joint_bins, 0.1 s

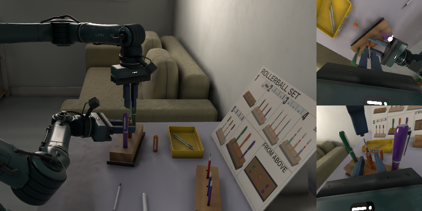R joints 51 4 -90 88 -29 -74 -90, 529 106 81, 96 19 -19, 19 -98 2, 30. L joints 87 23 -81 78 -95 97 162, 531 106 163, -1 1 -100, -95 -30 0, 11. Torso joints 326. Base. Camera 369 -802 548, 25 89 -39, 97 -25 5

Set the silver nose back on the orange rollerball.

128 128 128 128 128 128 128 1 126 128 127 128 127 126 128 0 128 128 128 128
